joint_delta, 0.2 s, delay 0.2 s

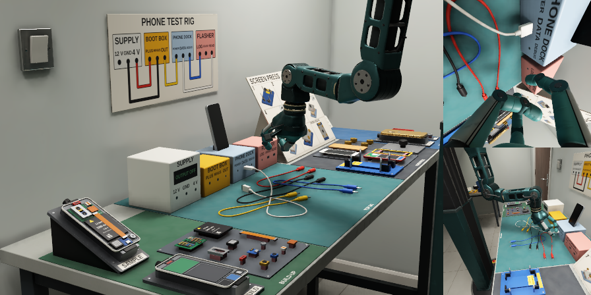R joints 19 1 95 1 -93 18, 453 -156 82, 55 -38 -74, 58 -46 67, 37, tips 0 30 107, 22 13 153, -22 13 153. Torso joints 819. Base. Camera -381 1265 454, 57 -79 -22, -81 -59 -1

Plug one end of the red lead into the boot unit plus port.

R506539422479562784499t500500500i500500500m499500500 B500500500
